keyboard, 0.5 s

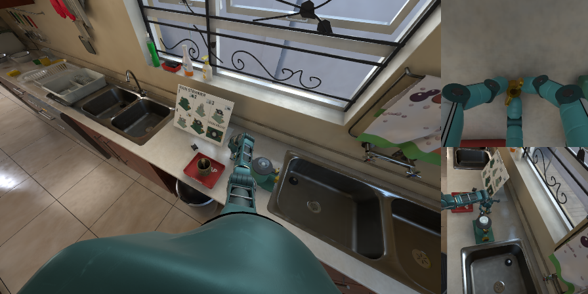R 93 781 518, 0 100 0, 46 -1 -89, 17, tips 0 -18 153, 14 8 153, -15 9 153. Base. Camera 799, 0 80 60, 100 0 0

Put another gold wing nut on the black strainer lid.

> d19 r85 s27 e1 x17 thumb 0 15 -7 index -13 -7 -9 middle 16 -11 -10
